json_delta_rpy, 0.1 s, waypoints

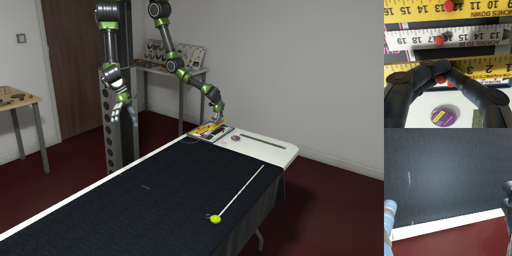R 519 -532 335, 47 -40 -79, 0 -89 46, 126, tips 0 -75 146, 12 74 147, -12 74 147. L 540 303 78, 0 0 -100, 14 99 0, 1, tips 0 5 145, 12 -6 146, -12 -20 147. Base. Camera 1543 -1458 903, -52 75 -40, 81 58 3

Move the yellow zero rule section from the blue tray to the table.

{"right": {"position": {"x": 0.7, "y": -0.1, "z": -0.5}, "rotation": {"roll": 0.0, "pitch": 0.1, "yaw": 0.2}, "index": {"index_x": 0.0, "index_y": -0.1, "index_z": 0.0}}, "left": {"position": {"x": 0.8, "y": -0.3, "z": 2.3}, "rotation": {"roll": -0.1, "pitch": -0.1, "yaw": 0.8}, "grip": 0.00, "thumb": {"thumb_x": 0.0, "thumb_y": -5.0, "thumb_z": -1.9}, "index": {"index_x": 0.0, "index_y": 1.8, "index_z": -0.7}, "middle": {"middle_x": 0.0, "middle_y": 6.1, "middle_z": -2.0}}, "base": {"forward": -0.3, "left": 0.3, "turn_left": 0.0}}
